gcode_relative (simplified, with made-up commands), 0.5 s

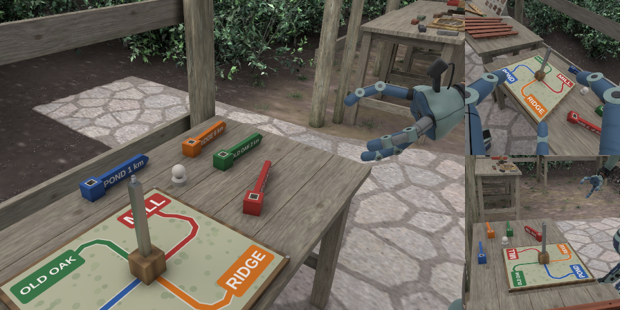R 255 -86 1146, 57 73 -38, 71 -67 -21, 109, tips 0 -64 147, 53 31 147, -53 31 147. Base. Camera -36 428 1434, 67 -53 -52, -61 -79 1

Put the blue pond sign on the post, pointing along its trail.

G91 G1 X10.0 Y-30.4 Z-73.0 A-35.5 B7.5 C23.7 S73.0
M100 (thumb) 0.0 12.9 -0.1
M100 (index) -15.6 -9.5 -0.2
M100 (middle) 15.6 -9.5 -0.2
